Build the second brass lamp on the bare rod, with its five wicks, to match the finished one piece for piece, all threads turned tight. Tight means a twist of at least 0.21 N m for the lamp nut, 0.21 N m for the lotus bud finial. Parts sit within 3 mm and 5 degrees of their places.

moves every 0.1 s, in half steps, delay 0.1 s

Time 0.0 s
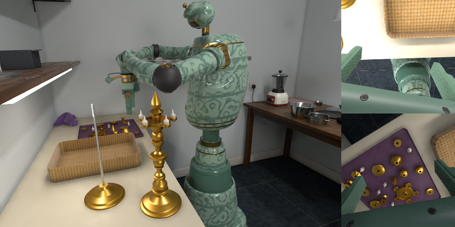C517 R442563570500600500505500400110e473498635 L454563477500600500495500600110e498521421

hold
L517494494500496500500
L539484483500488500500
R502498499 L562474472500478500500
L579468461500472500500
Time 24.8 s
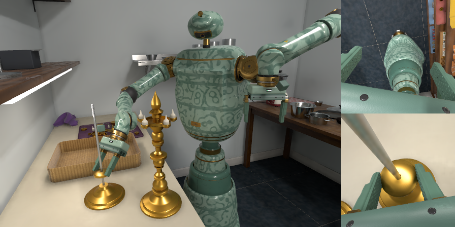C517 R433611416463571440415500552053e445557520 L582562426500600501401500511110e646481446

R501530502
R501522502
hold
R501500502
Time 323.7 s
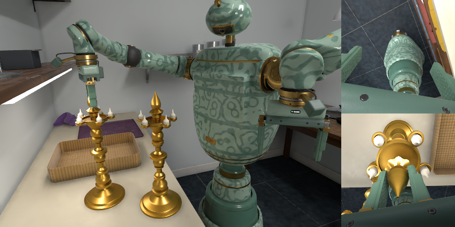C517 R435541418500600500478500598031e457503485 L570562363500600501407500536110e637480366

R501500502500606500500
R501500502500606500500
R501500502502606499500
R501500502502606499500
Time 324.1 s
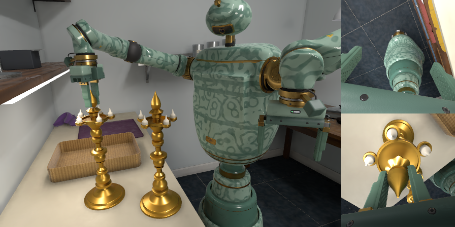C517 R435541418500600500545500589031e458498486 L570562363500600501407500536110e637480366

R501500502502606499500e513470499
R501500502502606499500e510478498
R501500502502606499500e506490498
R501500502502606499500e501500497
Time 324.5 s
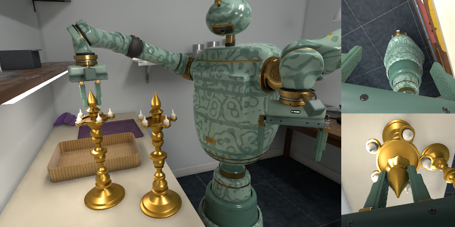C517 R435541418500600500595500532031e460494486 L570562363500600501407500536110e636480366

R501500502502606499500e502500499
R501500502500606500500e499500498
R501500502500606500500e501498502
R501500502499608498500e498502501
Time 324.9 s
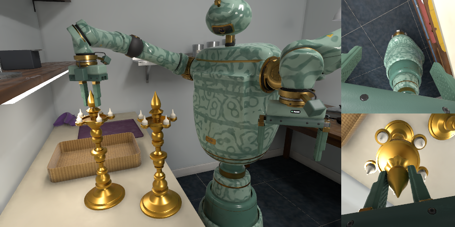C517 R434541418500600500590500456031e460493485 L570562363500600501407500536110e636480366

R503500501500608500500e498504501
R503500501500606500500
R503500501500606500500e501498504
R503500501500606500500e497504499
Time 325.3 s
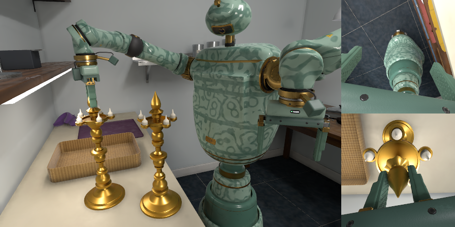C517 R434541418500600500532500405031e460493485 L570562363500600501407500536110e636480366

R501500502500606500500e500500500
R503500501500606500500e502496499
R503500501500608500500
R503500501500608500500
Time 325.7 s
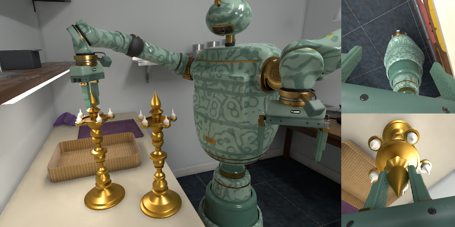C517 R434541418500600500447500415031e460492485 L570562363500600501407500536110e636480366

R503500501500582500500
R503500501500540500500
hold
R503500501500502500500
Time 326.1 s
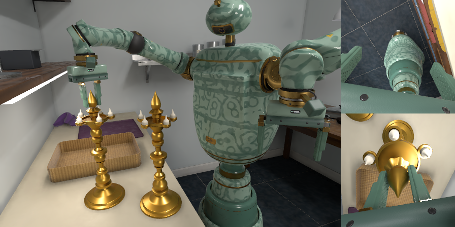C517 R434541418500600500425500433031e462490485 L570562363500600501407500536110e636480366

hold
hold
R503500501500498500510
hold
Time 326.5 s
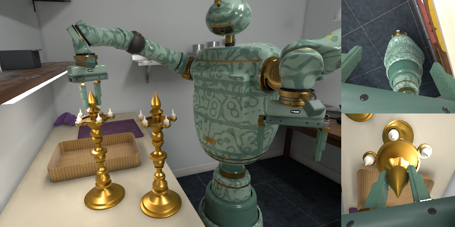C517 R435541418500600500425500434041e462490485 L570562363500600501407500536110e636480366

R501500502
hold
R500500500500476500500
R500498500500432500500
R500498500500400500500
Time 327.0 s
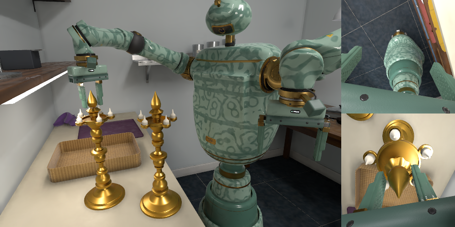C517 R435541418500600500442500418041e461491485 L570562363500600501407500536110e636480366

R501500502500390500500
R501500502500388500500
R501498502500388500500
R500498500500388500500
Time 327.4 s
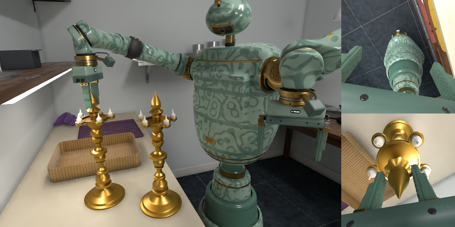C517 R435542418500600500510500401041e458497486 L570562363500600501407500536110e637480366

R500500500500390500500
R500500500500390500500
R500500500500388500500
R501500502500388500500
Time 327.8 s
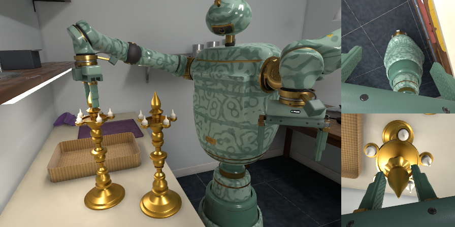C517 R434541418500600500580500439041e457503485 L570562363500600501407500536110e636480366

R503500501500388500500
R502498499500388500500
R502498499500388500500
R500500500501390502500
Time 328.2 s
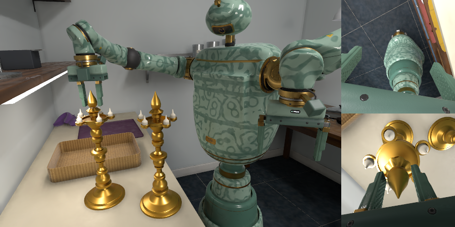C517 R435541418501600500596499528041e456508483 L570562363500600501407500536110e636480366

R499500503501390502500
R501500502500390500500e500514496
R500500500500388500500e501506497
R502498499498388501500e499502498
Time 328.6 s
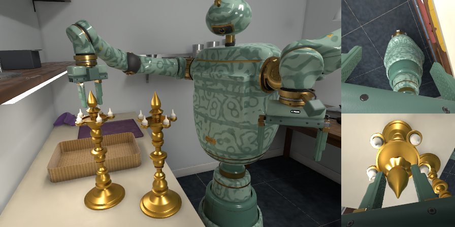C517 R435542418500600500555500584041e456512482 L570562363500600501407500536110e636480366

R503498501500388500500e500498500
R501500502500388500500e500498500
R500500500500390500500e501496502
R500500500498390501500e498500501
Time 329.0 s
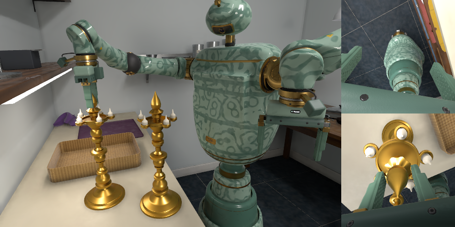C517 R435542418500600500475500597041e456511482 L570562363500600500407500536110e636480366

R501498502498388501500e498502505
R501498502500388500500e500500500
R500498500500388500500e501498497
R500500500500404500500e500498500
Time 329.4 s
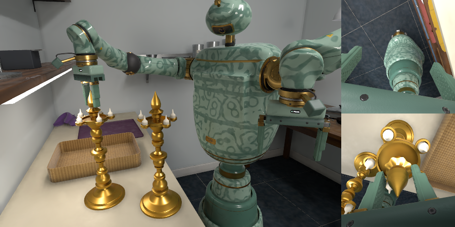C517 R435541418500600500408500539041e456512482 L570562363500600501407500536110e636480366

R500500500500432500500
R501498502500462500500
R503498501500484500500
hold
